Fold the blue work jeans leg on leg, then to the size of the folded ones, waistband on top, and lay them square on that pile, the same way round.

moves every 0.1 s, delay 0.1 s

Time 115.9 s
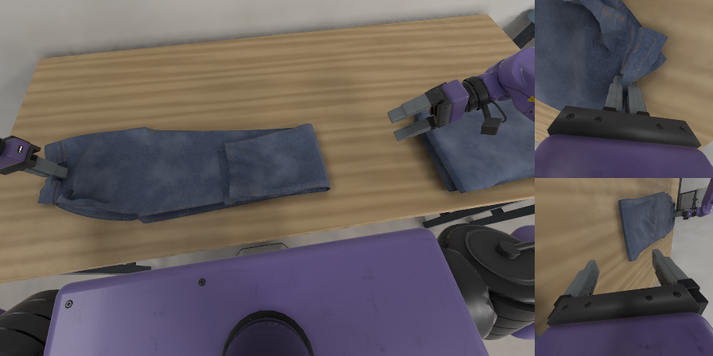C566 R574607330420558488442419491094e632564255 L360634311526596504405527485012e365569228 E491566

L507478501500500497500
L510474502501500497500
L515471502501500497500
L520469503500500497500
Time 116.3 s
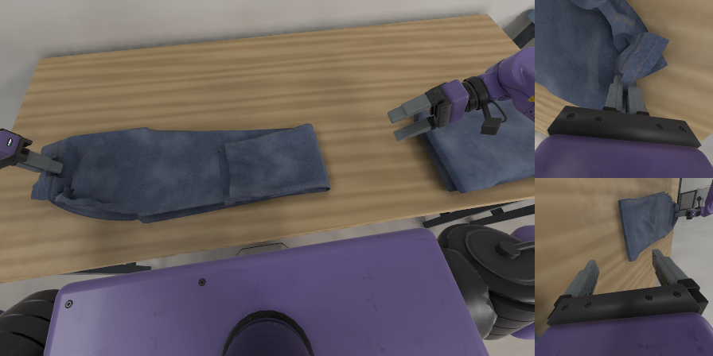C566 R574607330420558488442419491094e632564255 L363627312529596505406530485012e365569227 E491566

L525467503500501497500
L527467504
L528469504500500500500
L527471504500500501500
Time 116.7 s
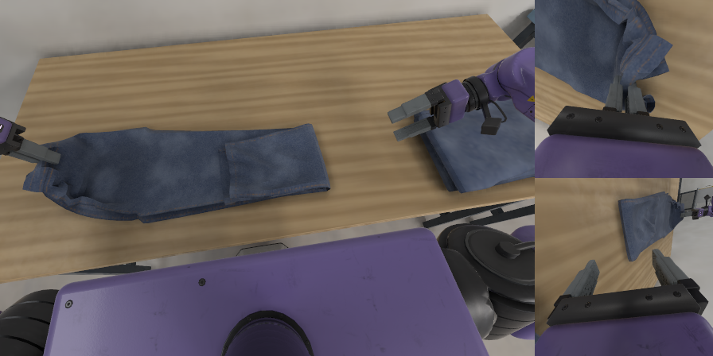C566 R574607330420558488442419491094e632564255 L371616313532595505406532486012e365568227 E491566

L525475504499500502500
L522479503
L515487502
L508493501500500500500
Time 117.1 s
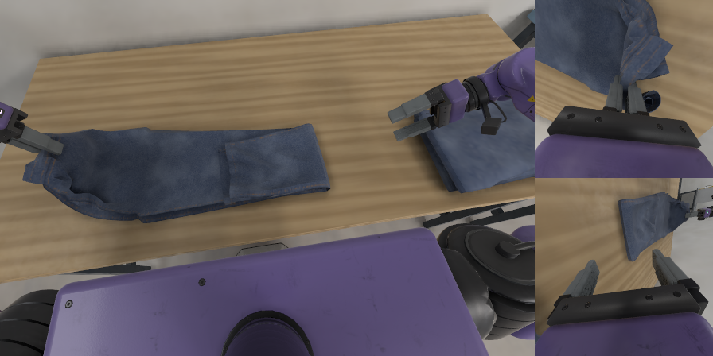C566 R574607330420558488442419491094e632564255 L379608314529595505406530485012e365566228 E491566

L502498500
hold
hold
hold
hold
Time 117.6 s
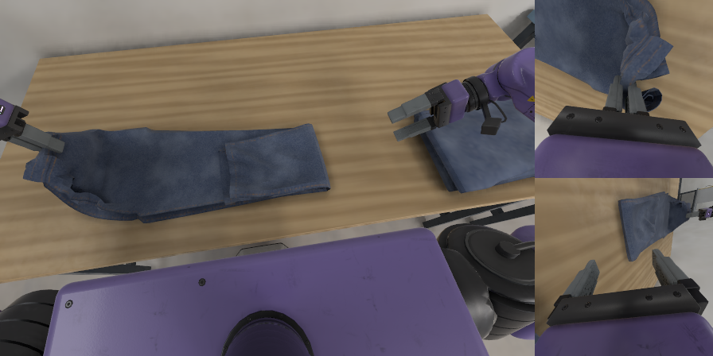C566 R574607330420558488442419491094e632564255 L380607314530595505406530485012e365566229 E491566

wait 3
R501500499 L499500499 B500500498
R502500498500501500500 L498499497 B500500495
R504500497 L498499496500499500500 B500500492
R505500496500502500500 L497499495 B500500490
R506500496 L496500494500498500500 B500500487
